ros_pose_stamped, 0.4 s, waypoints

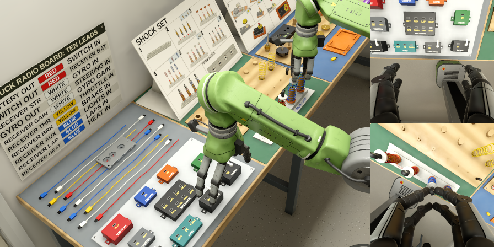R 507 -156 129, 0 0 -100, 54 -84 0, 7, tips 19 -12 147, 18 12 147, -18 8 147, -18 -6 147. L 472 311 152, 0 0 -100, 0 -100 0, 126, tips 18 74 147, 18 -74 147, -18 -74 147, -18 74 147. Base. Camera 117 815 910, 49 -54 -69, -79 -61 -8
right_pose: {position: {x: 0.5065, y: -0.1559, z: 0.1290}, orientation: {x: 0.960, y: 0.280, z: 0.002, w: 0.001}}
right_gripper: {position: 0.0072}
right_thumb: {thumb_x: 0.0187, thumb_y: -0.0115, thumb_z: 0.1468}
right_index: {index_x: 0.0184, index_y: 0.0116, index_z: 0.1469}
right_middle: {middle_x: -0.0184, middle_y: 0.0076, middle_z: 0.1471}
right_ring: {ring_x: -0.0184, ring_y: -0.0062, ring_z: 0.1472}
left_pose: {position: {x: 0.4716, y: 0.3108, z: 0.1515}, orientation: {x: 1.000, y: 0.000, z: 0.000, w: 0.001}}
left_gripper: {position: 0.1261}
left_thumb: {thumb_x: 0.0184, thumb_y: 0.0740, thumb_z: 0.1466}
left_index: {index_x: 0.0184, index_y: -0.0741, index_z: 0.1465}
left_middle: {middle_x: -0.0184, middle_y: -0.0741, middle_z: 0.1465}
left_ring: {ring_x: -0.0184, ring_y: 0.0741, ring_z: 0.1465}
base: {forward: 0.0000, left: 0.0000, turn_left: 0.000}

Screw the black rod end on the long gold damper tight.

right_pose: {position: {x: 0.5048, y: -0.1411, z: 0.1289}, orientation: {x: 0.990, y: -0.139, z: 0.000, w: 0.002}}
right_gripper: {position: 0.0000}
right_thumb: {thumb_x: 0.0186, thumb_y: 0.0134, thumb_z: 0.1333}
right_index: {index_x: 0.0184, index_y: -0.0232, index_z: 0.1263}
right_middle: {middle_x: -0.0184, middle_y: -0.0236, middle_z: 0.1261}
right_ring: {ring_x: -0.0184, ring_y: 0.0271, ring_z: 0.1245}
base: {forward: 0.0000, left: 0.0001, turn_left: 0.000}
